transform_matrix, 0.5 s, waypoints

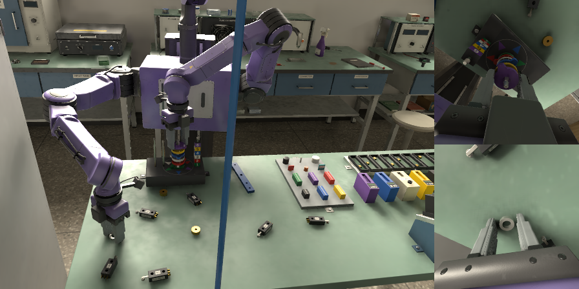R 599 -166 14, 0 0 -100, 60 80 0, 36. L 300 -17 136, 0 0 -100, 62 -79 0, 43. Base. Camera 1261 72 698, -86 4 -51, 1 100 5
right matrix: -0.803 0.596 0.003 0.599 0.596 0.803 -0.003 -0.166 -0.004 0.000 -1.000 0.014; gripper: 0.036
left matrix: 0.786 0.618 0.001 0.300 0.618 -0.786 -0.005 -0.017 -0.002 0.005 -1.000 0.136; gripper: 0.043
base: 0.000 0.000 0.000

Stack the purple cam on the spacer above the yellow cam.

right gripper: 0.000
left matrix: 0.786 0.618 0.001 0.300 0.618 -0.786 -0.005 -0.017 -0.002 0.005 -1.000 0.135; gripper: 0.058
